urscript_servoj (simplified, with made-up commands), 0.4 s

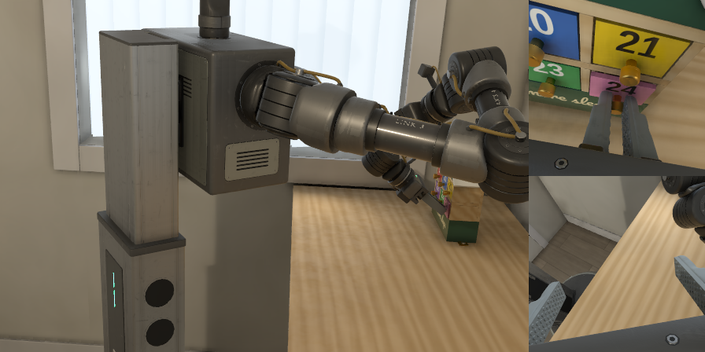R joints 74 59 -49 130 -65 32 -102, 390 -176 330, -10 78 -62, 99 12 -1, 110. L joints 77 6 -108 77 -17 -34 -73, 672 -77 78, 66 -45 -60, -56 -83 0, 12. Torso joints 713. Base. Camera -558 -1206 693, 49 81 -32, 86 -51 4
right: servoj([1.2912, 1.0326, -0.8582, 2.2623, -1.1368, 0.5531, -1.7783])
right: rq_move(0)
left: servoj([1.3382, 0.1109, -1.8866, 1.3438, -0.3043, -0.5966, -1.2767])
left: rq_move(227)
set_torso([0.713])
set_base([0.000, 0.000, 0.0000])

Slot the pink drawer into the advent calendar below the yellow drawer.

left: servoj([1.3270, 0.0652, -1.8852, 1.2379, -0.2909, -0.5379, -1.2953])
left: rq_move(255)
set_base([0.000, 0.000, 0.0001])
